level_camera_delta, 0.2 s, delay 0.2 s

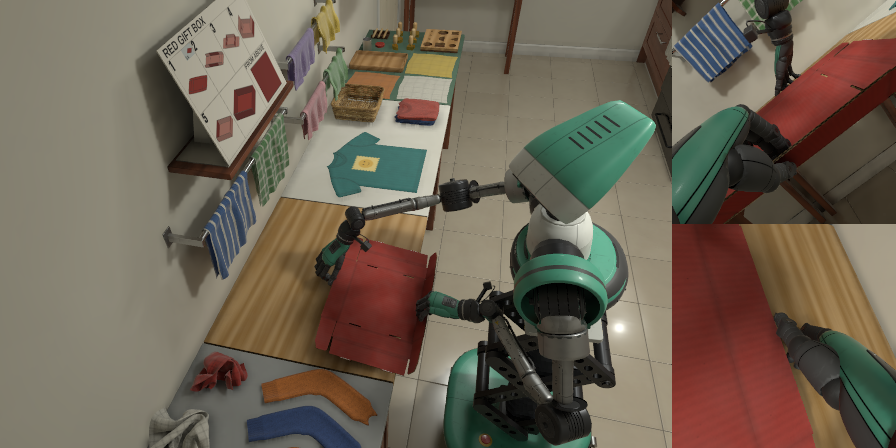R -62 1288 1135, 13 99 7, -89 15 -43, 0, tips 63 97 79, 23 80 105, 4 84 111, -13 78 106, -32 69 92. L 200 1282 963, -48 85 21, 77 53 -36, 0, tips 15 -41 125, 22 -54 125, 5 -53 126, -12 -50 121, -27 -49 109. Base. Camera 1303, -4 68 73, 100 6 0

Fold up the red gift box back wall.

R520501494500500500500t501499500i500500500m500500500r500500500l500500500 L499500501499500501500t498473488i498515494m500505497r501506497l500500500 B500500500
